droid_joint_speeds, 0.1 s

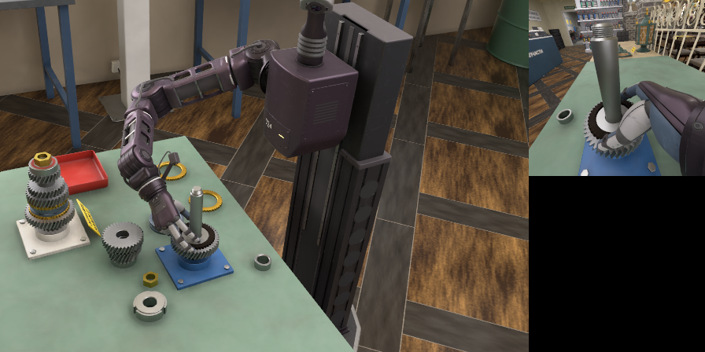R joints 67 24 -83 91 116 -49 -4, 392 114 92, -63 32 -71, 41 91 5, 75, tips 11 -4 104, 20 73 107, 4 96 104, -9 35 48, -18 34 43. Torso joints 588. Base. Camera 847 1045 992, -46 -68 -58, -86 50 10

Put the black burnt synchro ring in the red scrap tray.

[0.12, 0.02, 0.04, 0.11, 0.01, -0.03, 0.16, 0.29, 0.000, 0.000, 0.000, 0.000, 0.000, 0.000, 0.000, 0.000, 0.000, 0.000, 0.000, 0.000, 0.000, 0.000, 0.000, 0.001, 0.000, 0.000, 0.00]
